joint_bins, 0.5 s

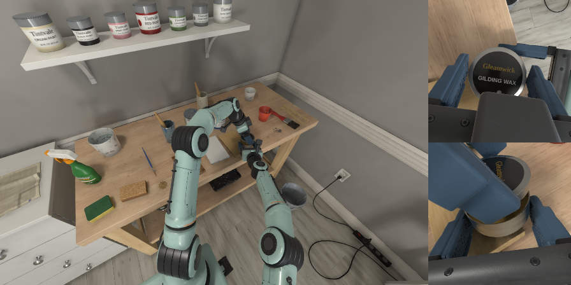R joints -43 84 15 41 53 2 89, 434 470 38, 42 84 -34, 90 -45 0, 71. L joints 47 24 18 68 9 57 -69, 442 479 95, 45 -22 -87, -45 -89 0, 77. Torso joints 286. Camera -5 68 706, 33 57 -75, 87 -50 0

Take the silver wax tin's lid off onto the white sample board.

128 128 128 128 128 128 128 165 163 104 128 153 153 136 92 181 128
